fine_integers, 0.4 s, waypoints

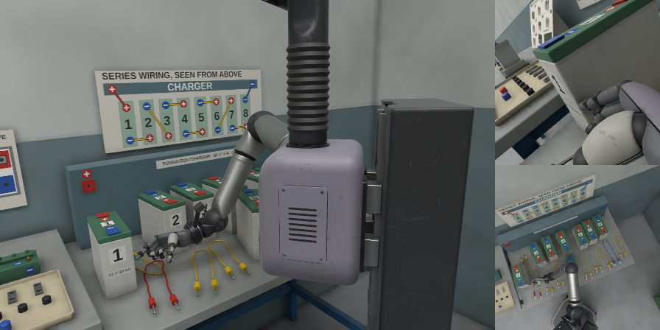R 452 -128 93, 4 96 -28, 100 -6 -6, 58, tips 13 -11 103, 11 85 105, 5 36 63, -8 33 56. Base. Camera -33 548 503, 31 -92 -22, -95 -31 -4
45193,-12782,9333,-14883,-13370,-10439,5846,1270,-1058,10322,1056,8476,10493,538,3619,6283,-838,3349,5596,0,0,0

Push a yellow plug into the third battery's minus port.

45651,-10401,8230,-16332,-16370,-9298,6096,1251,-1033,10330,1461,9178,10250,540,3618,6274,-838,3355,5608,16,45,23
